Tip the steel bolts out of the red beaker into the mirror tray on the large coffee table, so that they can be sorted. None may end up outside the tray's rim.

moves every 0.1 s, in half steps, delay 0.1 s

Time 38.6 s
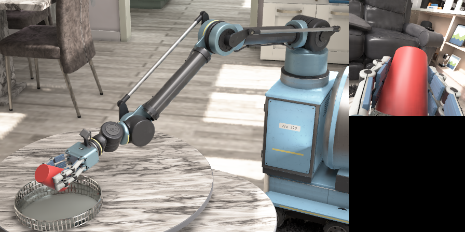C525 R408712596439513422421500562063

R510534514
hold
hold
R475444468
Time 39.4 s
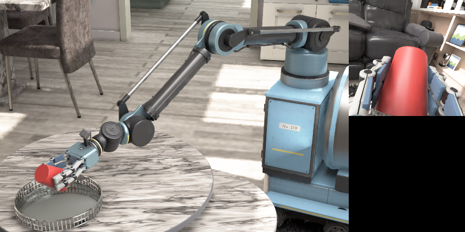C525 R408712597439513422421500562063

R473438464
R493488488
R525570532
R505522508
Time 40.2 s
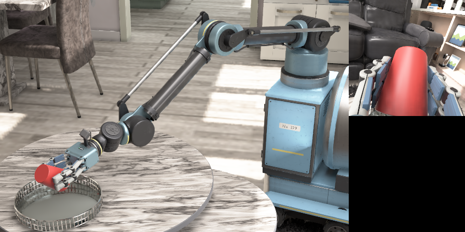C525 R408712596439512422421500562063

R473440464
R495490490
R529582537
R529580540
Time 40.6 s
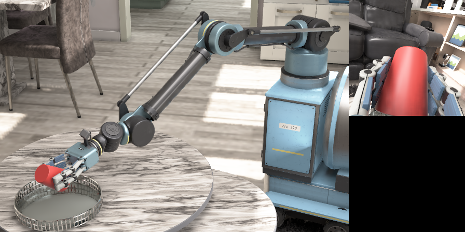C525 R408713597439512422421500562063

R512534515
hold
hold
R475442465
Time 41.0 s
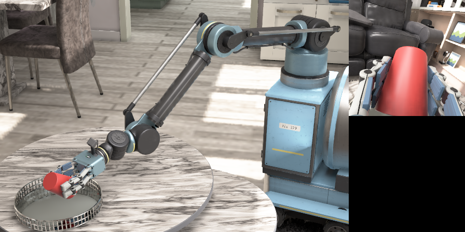C525 R410719600439512422421500562063

R459402445
R492480486
R525570532
R505520508
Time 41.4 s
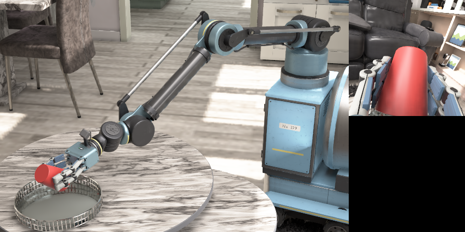C525 R408712596439513422421500562063

R473440464
R495490490
R525570532
R505520508
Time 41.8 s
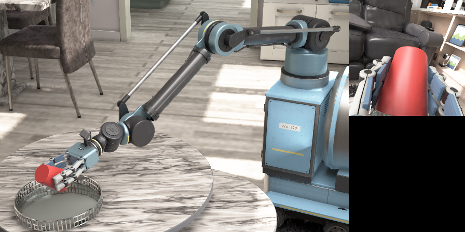C525 R407712596439513422421500562063

R473438464
R495488490
R525572532
R505522508
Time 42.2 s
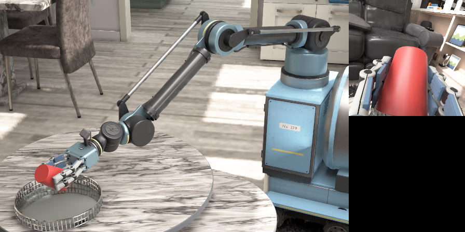C525 R407712596439512422421500562063

R473438464
R495488490
R526572533
R505522508
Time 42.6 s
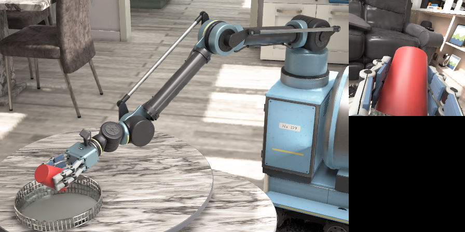C525 R407712596439512422421500562063

R473438464
R495488490
R530582538
R529582540
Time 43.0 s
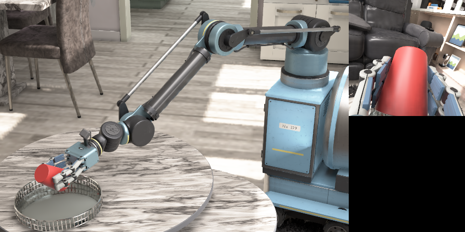C525 R408712596439512422421500562063

R512534515
hold
R499506497
hold
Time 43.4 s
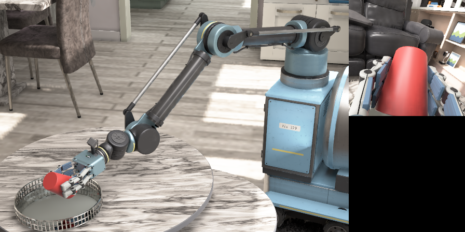C525 R410719600439512422421500562063

hold
R475444468
R459402445
R491480485
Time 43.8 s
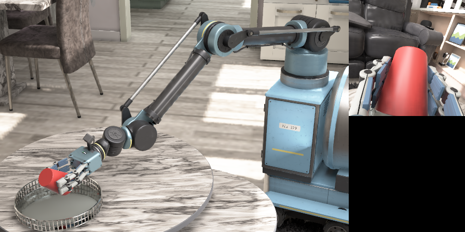C525 R407711596439512422421500562063

R525570532
R505520508
R475438465
R495490490
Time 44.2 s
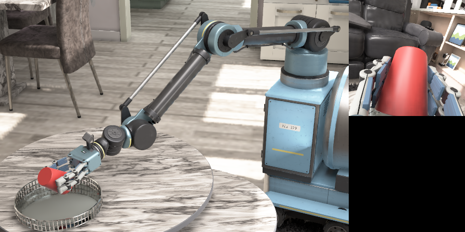C525 R407710596439512422421500562063

R525572532
R505520508
R473438464
R495490490
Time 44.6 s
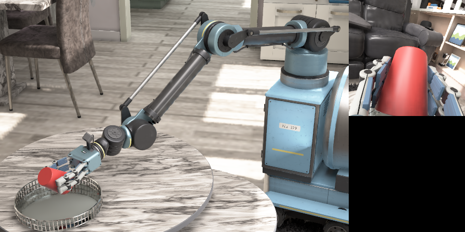C525 R407710596439512422421500562063

R525572532
R505520508
R473438464
R495488490
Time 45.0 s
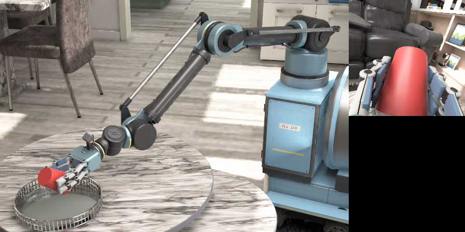C525 R407710596439512422421500562063

R526572533
R505522508
R472440466
R495488490
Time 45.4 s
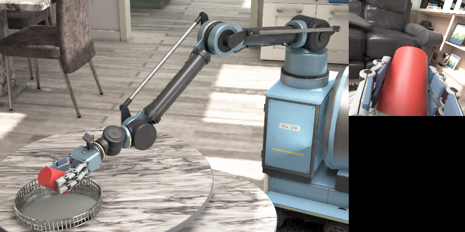C525 R407710596439512422421500562063

R526570533
R505522508
R472440466
R495488490
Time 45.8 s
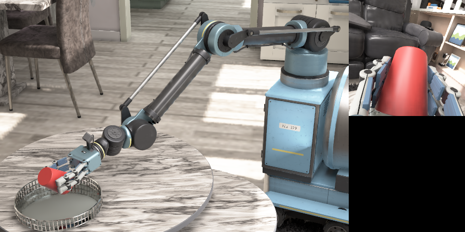C525 R407710596439512422421500562063

R530580538
R529582540
R510536514
hold
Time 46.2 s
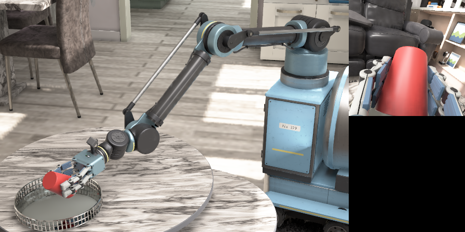C525 R410719600439512422421500562063

hold
R475444468
R459402445
R492480486
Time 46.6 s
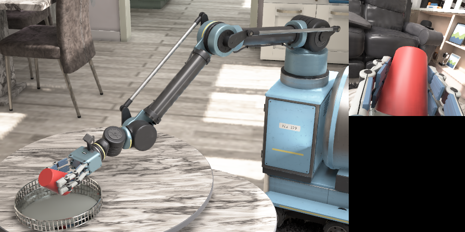C525 R407711596439512422421500562063

R526570533
R505520508
R473438464
R493488488
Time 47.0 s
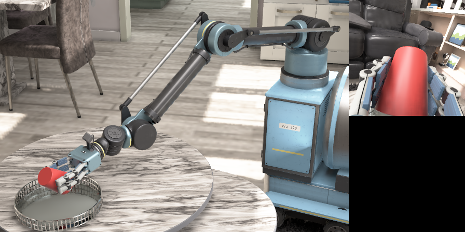C525 R407710596439512422421500562063

R525570532
R505522508
R475440465
R495488490
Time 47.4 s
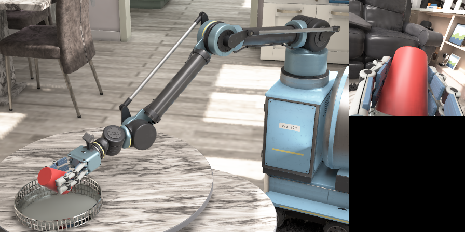C525 R407710596439512422421500562063

R525570532
R505522508
R475440465
R495488490
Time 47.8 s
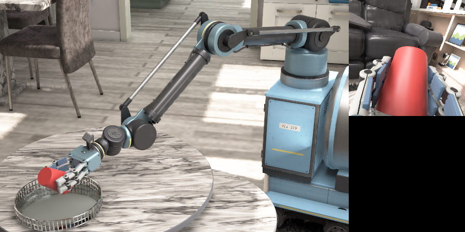C525 R407710596439512422421500562063

R525572532
R505522508
R475438465
R495488490
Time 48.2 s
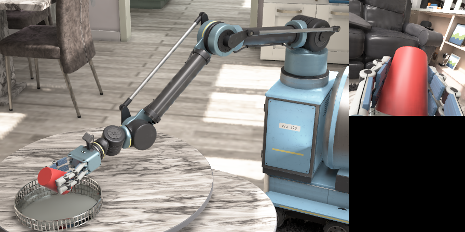C525 R407710596439512422421500562063

R525572532
R505522508
R475440465
R495490490
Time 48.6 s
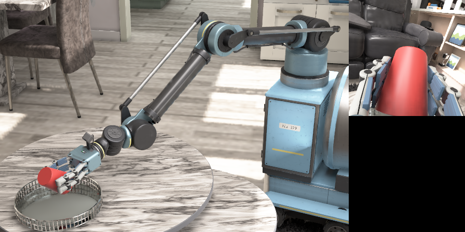C525 R407710596439512422421500562063

R525572535
R504522509
R473440464
R495490490
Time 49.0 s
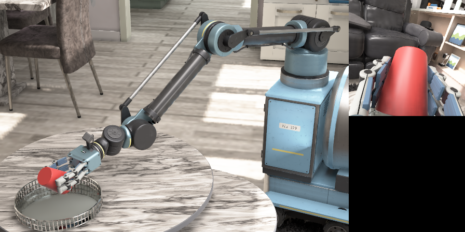C525 R407710596439512422421500562063

R530582538
R529582540
R512536515
hold
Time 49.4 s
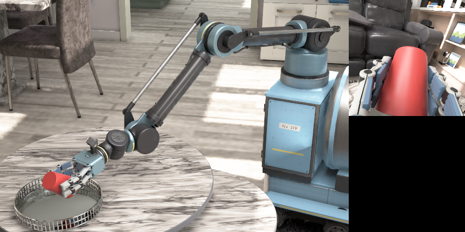C525 R410719600439512422421500562063

hold
R475444468
R459402445
R492480486
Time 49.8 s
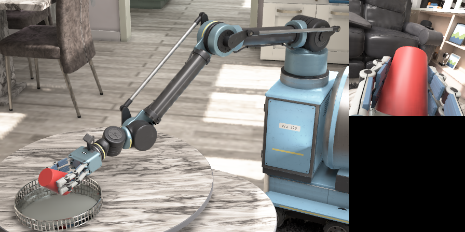C525 R407711596439512422421500562063

R526570533
R505520508
R473438464
R495490490
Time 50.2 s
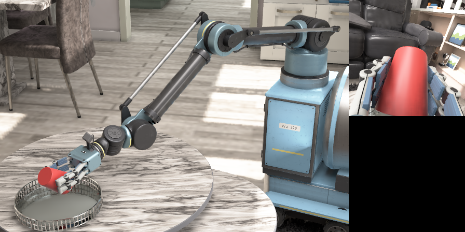C525 R407710596439512422421500562063

R525572532
R505520508
R473438464
R496490488
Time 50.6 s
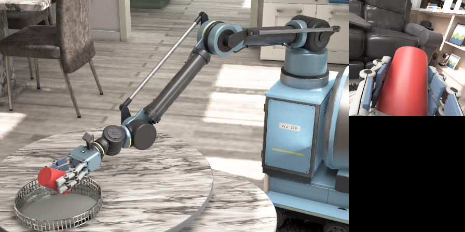C525 R407710596439512422421500562063

R526572533
R505520508
R473438464
R495490490
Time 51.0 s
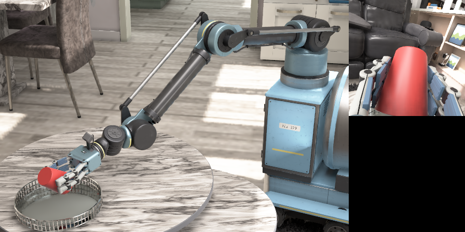C525 R407710596439512422421500562063

R526572533
R505522508
R473438464
R495488490
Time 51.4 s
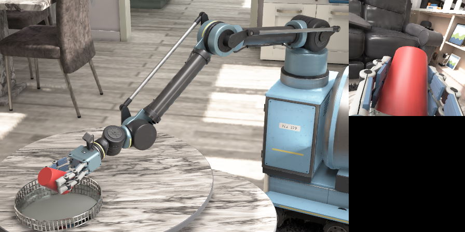C525 R407710596439512422421500562063

R526572533
R505522508
R472440466
R495490490
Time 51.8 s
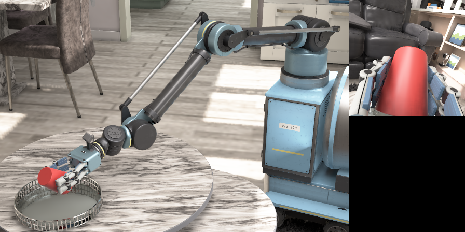C525 R407710596439512422421500562063

R526572533
R505522508
R472440466
R495490490
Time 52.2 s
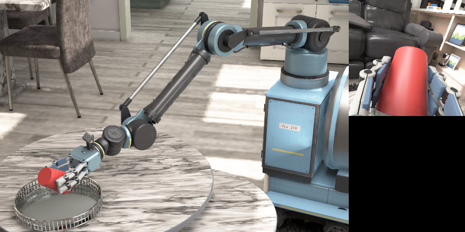C525 R407710596439512422421500562063

R526572533
R506522509
R475438465
R495488490
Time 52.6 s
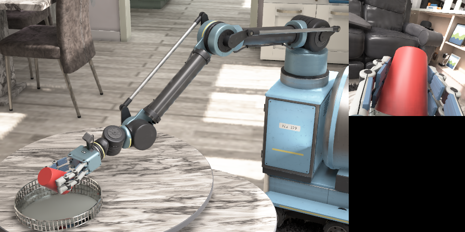C525 R407710596439512422421500562063

R527582539
R529584540
R512536515
hold
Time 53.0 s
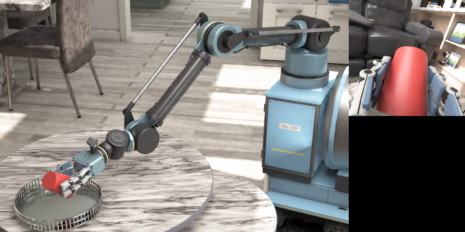C525 R410719600439512422421500562063

hold
R477444466
R459402445
R492480486
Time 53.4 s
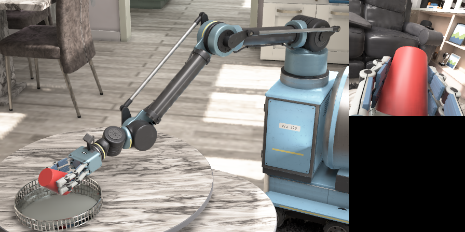C525 R407710596439512422421500562063

R526570533
R505520508
R473440464
R495490490
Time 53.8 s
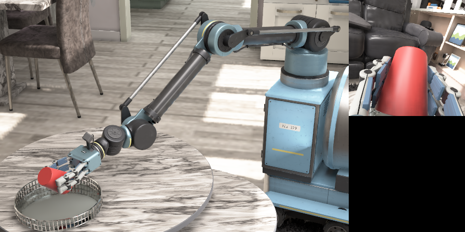C525 R407710596439512422421500562063

R525572532
R505520508
R473438464
R495488490
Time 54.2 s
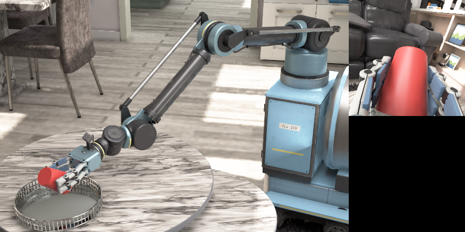C525 R407710596439512422421500562063

R526572533
R505522508
R473440464
R495488490
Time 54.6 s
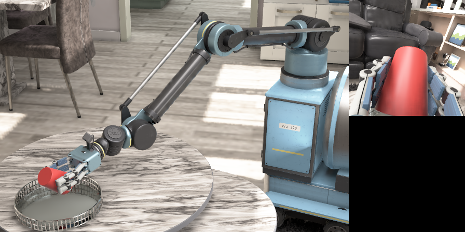C525 R407710596439512422421500562063

R526570533
R505522508
R473440464
R495488490
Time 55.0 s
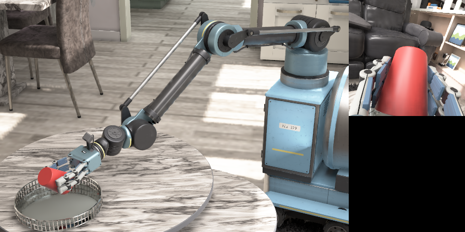C525 R407710596439512422421500562063

R525570532
R505522508
R473440464
R495488490
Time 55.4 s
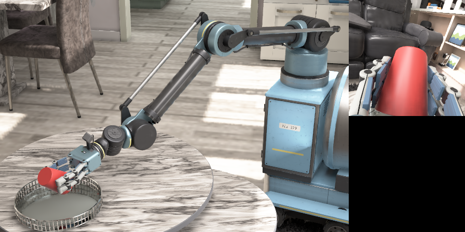C525 R407710596439512422421500562063

R526572533
R505522508
R473438464
R495488490
